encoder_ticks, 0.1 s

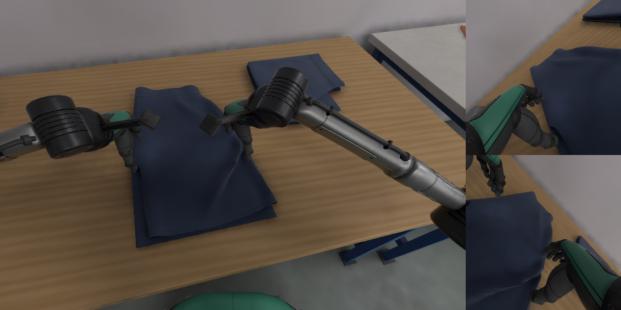R joints 56 31 -57 116 33 -83 41, 484 -13 56, 0 -1 -100, 91 41 -1, 77, tips 14 1 124, 21 93 125, 4 93 125, -13 94 122, -27 92 108. L joints 57 70 -62 134 34 -78 75, 459 224 55, 4 1 -100, -98 -19 -4, 76, tips 15 -1 125, 21 -92 126, 4 -92 125, -12 -93 121, -27 -94 107. Torso joints 211. Base. Head 0 44. Camera 151 0 450, 59 0 -80, 0 -100 0
2681,2401,1394,3372,2425,1103,2517,77,14,1,124,21,93,125,4,93,125,-13,94,122,-27,92,108,2698,2848,1343,3572,2435,1155,2904,76,15,-1,125,21,-92,126,4,-92,125,-12,-93,121,-27,-94,107,211,0,0,2048,2048,2550

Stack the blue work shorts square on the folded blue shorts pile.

2685,2377,1386,3312,2403,1142,2511,77,15,1,124,21,92,125,4,92,125,-13,94,122,-28,94,108,2692,2807,1333,3555,2401,1106,2952,78,15,-1,125,21,-93,126,4,-93,125,-12,-93,121,-27,-94,107,211,0,0,2048,2048,2550
